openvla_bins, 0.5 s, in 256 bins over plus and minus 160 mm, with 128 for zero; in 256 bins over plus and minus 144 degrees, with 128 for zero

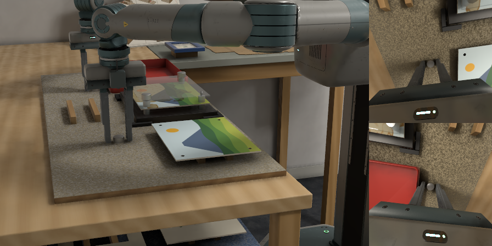R -272 -112 1723, 1 95 31, -97 9 -24, 37. L -150 29 1288, 1 95 31, 96 -9 25, 37. Base. Camera 452, -1 -95 -31

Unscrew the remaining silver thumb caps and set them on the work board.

129 98 117 128 129 128 73 128 100 120 128 129 128 74 128 128 128
